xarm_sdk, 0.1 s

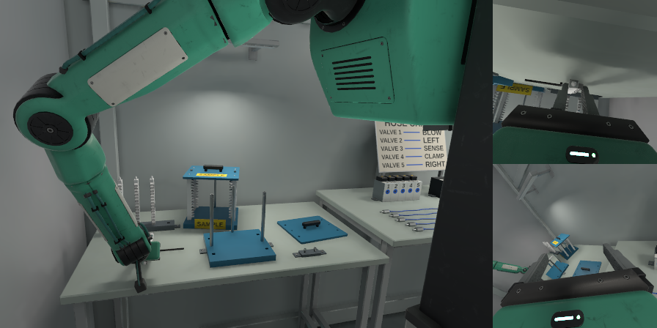R 354 -468 441, 82 56 -16, 49 -81 -32, 110. L 542 433 18, 79 -15 -59, 19 98 0, 26. Base. Camera -314 464 499, 90 -38 -22, -38 -92 3
right.set_servo_cartesian([354.1, -468.4, 441.0, -116.8, -69.1, -30.4])
right.set_gripper_position(850)
left.set_servo_cartesian([541.7, 433.1, 18.2, 179.6, 53.8, 168.6])
left.set_gripper_position(202)
base.move(0.0, 0.0, 0.0)

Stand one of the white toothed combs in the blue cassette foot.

right.set_servo_cartesian([354.0, -468.4, 441.0, -116.7, -69.2, -30.5])
left.set_servo_cartesian([541.6, 432.9, 19.7, 179.5, 53.8, 168.4])
left.set_gripper_position(0)
base.move(0.0, -0.1, 0.0)
